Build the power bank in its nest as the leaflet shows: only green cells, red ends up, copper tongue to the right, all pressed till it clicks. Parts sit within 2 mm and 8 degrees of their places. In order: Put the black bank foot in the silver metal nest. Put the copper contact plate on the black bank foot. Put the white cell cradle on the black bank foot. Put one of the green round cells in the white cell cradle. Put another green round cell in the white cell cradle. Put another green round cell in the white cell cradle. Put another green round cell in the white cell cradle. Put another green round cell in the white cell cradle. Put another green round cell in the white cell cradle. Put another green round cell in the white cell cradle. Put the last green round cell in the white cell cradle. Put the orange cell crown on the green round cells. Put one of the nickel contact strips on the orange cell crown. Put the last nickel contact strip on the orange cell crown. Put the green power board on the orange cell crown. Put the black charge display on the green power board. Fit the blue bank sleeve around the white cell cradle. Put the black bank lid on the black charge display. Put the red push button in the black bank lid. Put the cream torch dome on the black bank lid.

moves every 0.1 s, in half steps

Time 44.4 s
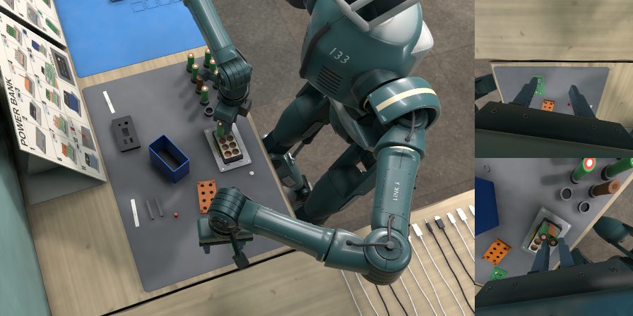C561 R511840458500600500541500591023e481759522 L507826372500600500401500487062e579768347

R500498500
R500492500
R500476500
R498462504500504500500
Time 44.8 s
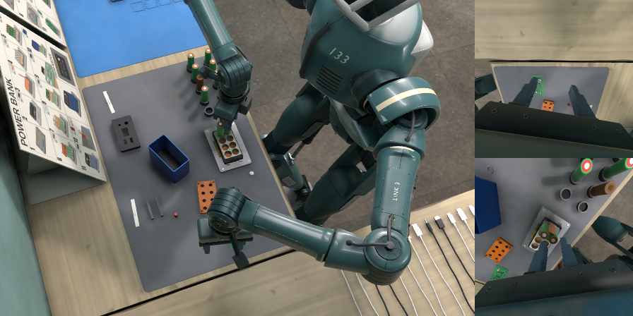C561 R511837458500600500541500591026e481758522 L507826372500600500401500487062e579769347

R490464515500514500500
R481472531500526500500
R466484552500546500500
R454498573500564500500e508492586
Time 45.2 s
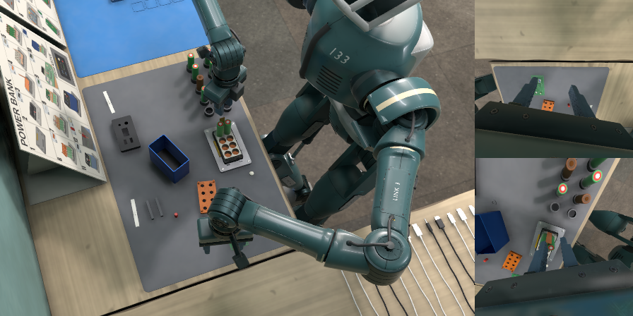C561 R506832467500600500565500576026e482754532 L507826372500600500401500487062e579768347

R448512584500572500500e512498599
R449518582502570501500e516508592
R461518563503554499500e514512569
R475514539500534500500
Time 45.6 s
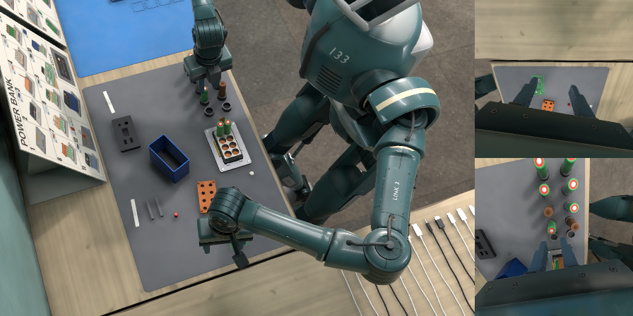C561 R496835483501600500592500539026e485755552 L507826372500600500401500487062e579769347

R487508518502516501500
R497504505502504501500
R500500500
hold
R500500500500500500500
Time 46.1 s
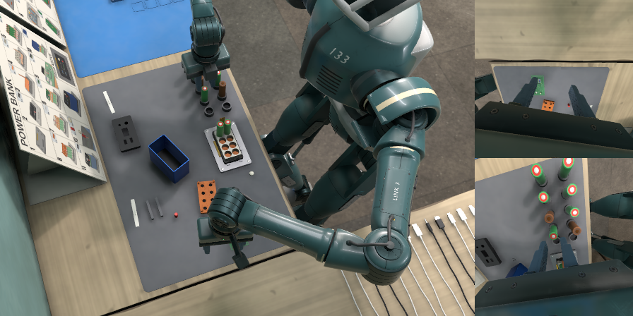C561 R495836484500600500594500535026e485756554 L507826372500600500401500487062e579768347

hold
hold
R500512500
R500526500
R500532500
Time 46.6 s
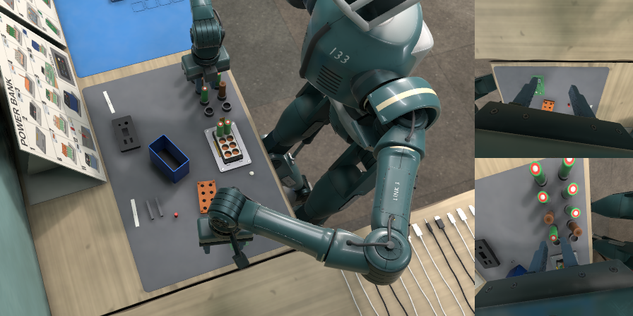C561 R495839484500600500594500535026e485757554 L507826372500600500401500487062e579768347

R503528499
R502516501
hold
R500500500
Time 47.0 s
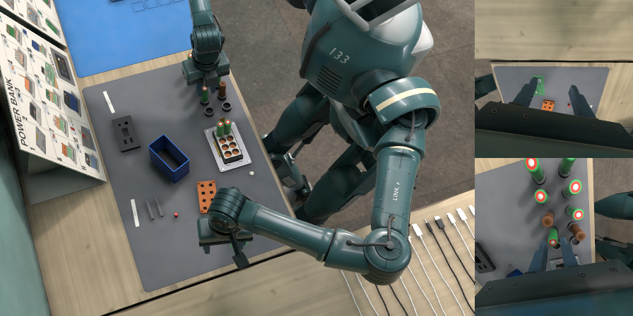C561 R495843484500600500594500535026e484760553 L507826372500600500401500487062e579768347

hold
R500500500500500500483
R500500500
hold
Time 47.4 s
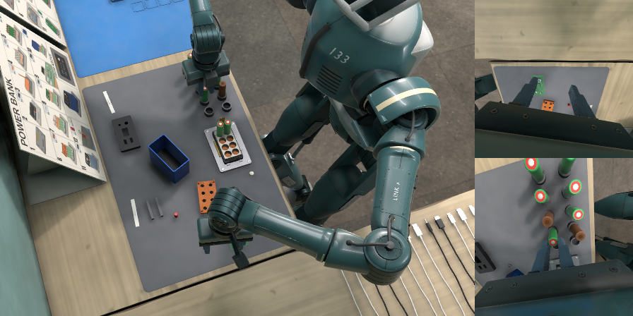C561 R495843484500600500594500535017e484760553 L507826372500600500401500487062e579768347

hold
R500496500
R500478500
R500454496
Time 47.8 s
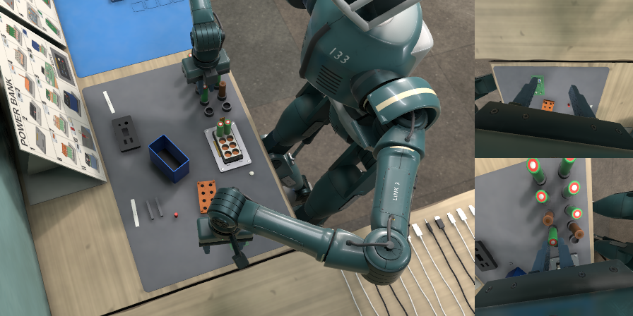C561 R495839484500600500594500535017e484759553 L507826372500600500401500487062e579768347

R508434479e506462487
R514424458e502454468
R523420433e498454439
R530428419e498456421
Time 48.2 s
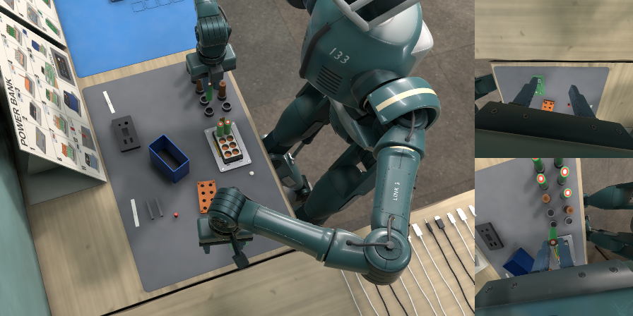C561 R499823473500600500594500535017e485750547 L507826372500600500401500487062e579769347

R534450406
R537476400
R533500409
R527518426
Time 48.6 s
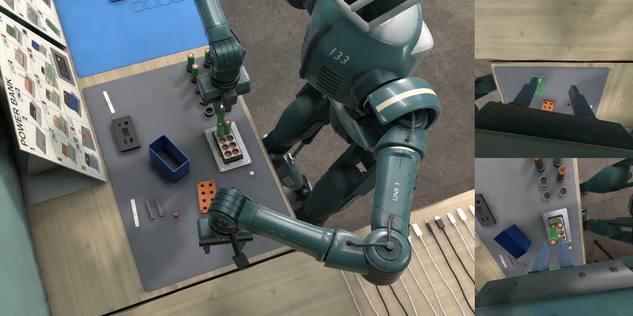C561 R507819453500600501594500535017e485745524 L507826372500600500401500487062e579769347

R517544455
R508566479e496524467
R503566493e495526478
R502550496
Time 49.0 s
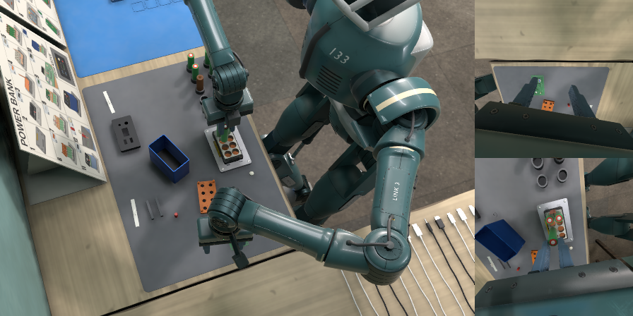C561 R509831448500600500594500535017e484751515 L507826372500600500401500487062e579769347

R501526498
R500508500
hold
hold
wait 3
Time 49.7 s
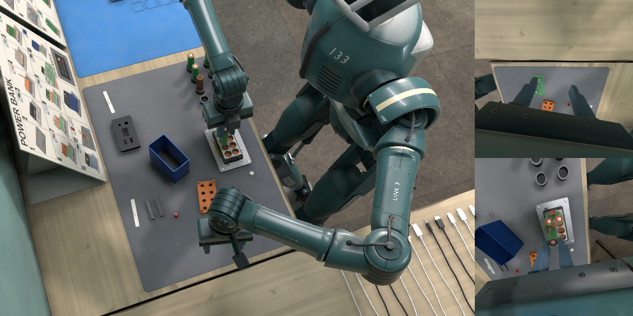C561 R509834448500600500594500535017e484752514 L507826372500600500401500487062e579769347

R496502509
R491506518
R495510515
R499514506
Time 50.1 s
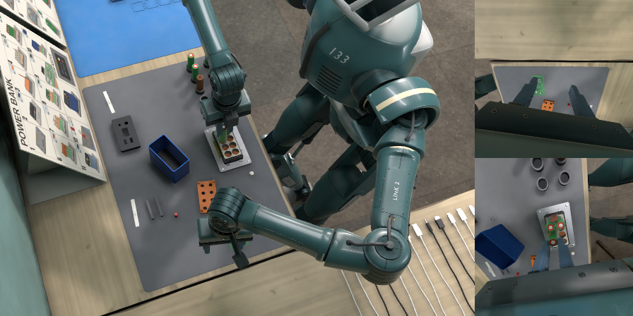C561 R508835451500600500594500535017e483753516 L507826372500600500401500487062e579769347

R499514502
R499516502
R500520500
R500522500
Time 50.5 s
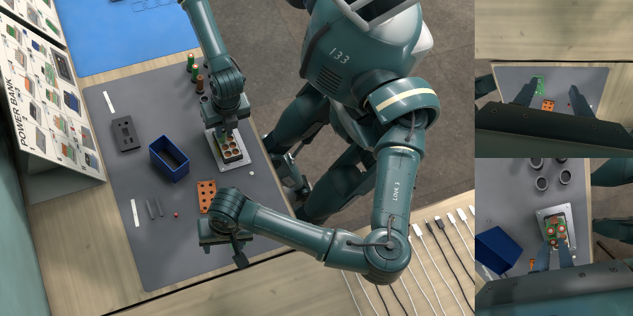C561 R508839451500600500594500535017e483755516 L507826372500600500401500487062e579769347

R500514500
hold
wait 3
R502502501500500500510
R502502501500500500509
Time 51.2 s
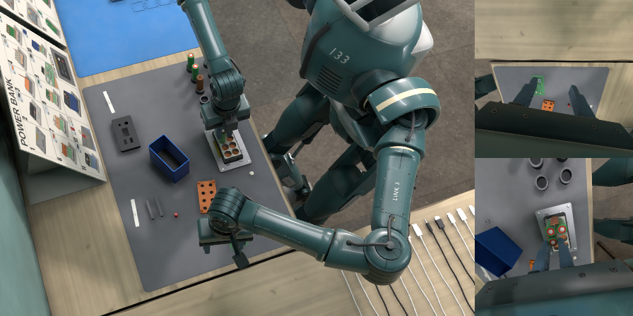C561 R508840451500600500594500535019e483756515 L507826372500600500401500487062e579769347

R500498500
R500490500
R499476502
R499464506
